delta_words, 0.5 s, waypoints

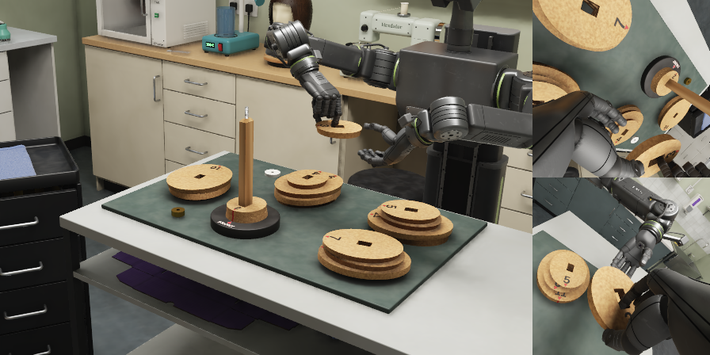R 143 480 1582, 3 100 -3, 69 -4 -72, 15, tips 13 20 104, 14 58 105, 5 38 53, -9 36 47, -18 35 42. L 224 491 1498, -69 -6 73, 10 -100 2, 45, tips 13 -11 105, 18 -69 106, 3 -68 106, -11 -69 102, -23 -70 92. Base. Camera 1591, 1 36 93, 100 -2 0

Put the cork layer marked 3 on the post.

R right 0 close 14t501514496i501486496m500500500r500500500l500500500 L left 10 away 17 tipaway 1 tipleft 1 close 11t500495500i500505500m500507500r500505500l500504500 B500500500
